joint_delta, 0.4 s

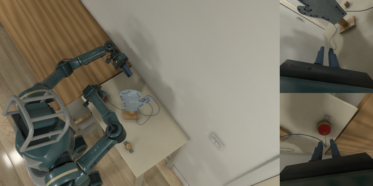R joints 97 -15 -104 85 -106 64 -113, 391 219 98, 34 27 -90, -64 77 -1, 24. L joints 50 38 -31 56 -61 81 -153, 593 237 138, 20 -94 -29, -36 21 -91, 15. Torso joints 404. Base. Camera 205 -553 1754, 22 36 -91, 89 -45 3

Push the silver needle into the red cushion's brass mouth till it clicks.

R554532550566538544516500 B500500500
